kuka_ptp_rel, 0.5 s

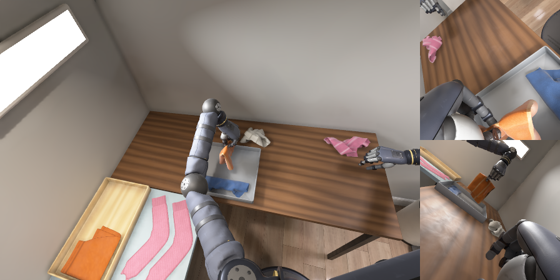R joints 63 22 -16 18 92 -99 -103, 639 -247 93, 3 53 -85, 5 85 53, 17, tips 15 25 124, 15 69 126, 7 44 75, -10 40 66, -22 39 60. L joints 71 39 -42 56 80 -107 -79, 607 358 199, 0 25 -97, 2 97 25, 0, tips 16 -39 123, 17 -54 124, 7 -45 62, -10 -43 56, -22 -41 51. Torso joints 670. Base. Camera 54 213 972, 58 24 -78, 21 -97 -14

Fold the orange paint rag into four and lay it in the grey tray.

R: PTP_REL {A1 0.08, A2 -0.03, A3 -0.02, A4 -0.16, A5 -0.02, A6 0.00, A7 -0.08}
R: GRIP(16.8)
L: PTP_REL {A1 3.11, A2 1.90, A3 -2.83, A4 -12.20, A5 -6.46, A6 1.50, A7 -13.91}
